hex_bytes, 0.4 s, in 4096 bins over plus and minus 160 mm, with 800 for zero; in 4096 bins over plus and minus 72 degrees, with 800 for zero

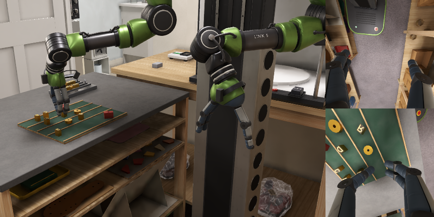R -360 453 1175, 5 100 -4, 58 -6 -81, 22, tips 0 -20 146, 12 19 146, -12 19 146. L 162 394 845, 0 100 0, 73 0 -68, 126, tips 0 75 145, 12 -74 147, -12 -74 147. Base. Camera 533, 0 36 93, 100 0 0

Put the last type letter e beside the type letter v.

6C697E882809828503D32800800800800800800800800800800800800800800800000800800800800800800800800800800800800
